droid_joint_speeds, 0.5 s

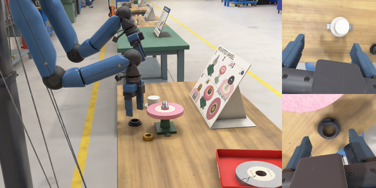R joints -5 8 98 -1 -107 39, 483 -183 65, 0 -2 -100, -56 -83 2, 76. L joints -15 16 117 0 -111 9, 540 92 230, 36 -10 -93, -12 -99 6, 94. Torso joints 802. Base. Camera 444 -1521 597, 5 94 -33, 100 -6 -3

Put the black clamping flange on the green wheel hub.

[0.02, -0.02, -0.07, 0.05, 0.10, 0.01, 0.19, 0.00, 0.00, 0.00, 0.00, 0.00, 0.00, 0.00, 0.000, 0.000, 0.000, 0.000]
